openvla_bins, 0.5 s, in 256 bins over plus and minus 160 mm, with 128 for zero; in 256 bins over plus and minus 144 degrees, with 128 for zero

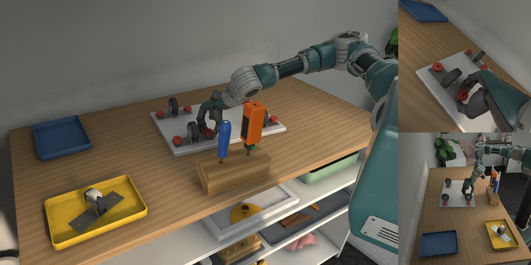R 33 -6 975, -8 88 47, -68 -40 61, 31, tips 15 24 123, 24 70 125, 6 70 125, -10 40 61, -21 40 55. Base. Camera 557, 3 -84 -54

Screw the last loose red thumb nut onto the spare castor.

128 127 129 128 113 119 69 128 135 127 127 124 128 128 124 127 128 128 131 127 128 130 128 128 128
